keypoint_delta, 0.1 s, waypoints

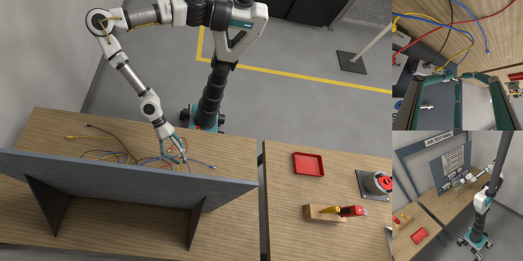R 65 978 324, 52 63 -57, 85 -36 37, 25, tips 0 -19 199, 16 10 199, -17 10 199. Base. Camera 1964, 12 89 44, 99 -13 0

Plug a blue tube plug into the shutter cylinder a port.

R521505496513504512516501526t500500500i501500500m500500500 B500500500
